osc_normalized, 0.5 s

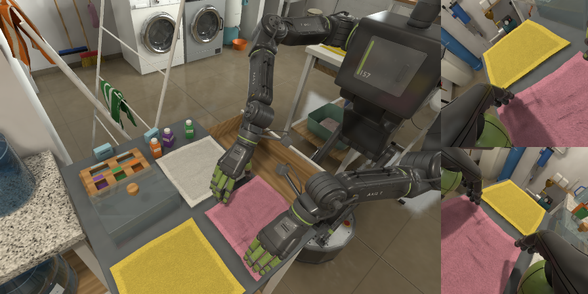R 651 -55 913, 0 10 -100, 98 17 1, 96, tips 15 -12 123, 21 104 125, 4 106 125, -13 107 122, -28 105 102. L 694 115 887, -6 -7 -100, -100 5 6, 96, tips 15 12 123, 21 -106 124, 4 -104 126, -12 -107 122, -28 -104 102. Base. Camera 982 231 1495, -48 -53 -70, -78 62 6

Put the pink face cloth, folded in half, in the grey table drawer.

[-0.028, 0.032, -0.141, -0.012, -0.004, 0.011, -1.00, 0.000, 0.000, 0.000, 0.000, 0.000, 0.000, 0.000, 0.000, 0.000, 0.000, 0.000, 0.000, 0.000, 0.000, 0.000, -0.188, 0.064, 0.017, -0.025, -0.061, -0.107, -1.00, 0.000, 0.000, 0.000, 0.000, 0.000, 0.000, 0.000, 0.000, 0.000, 0.000, 0.000, 0.000, 0.000, 0.000, 0.000, 0.000, 0.000, 0.000]
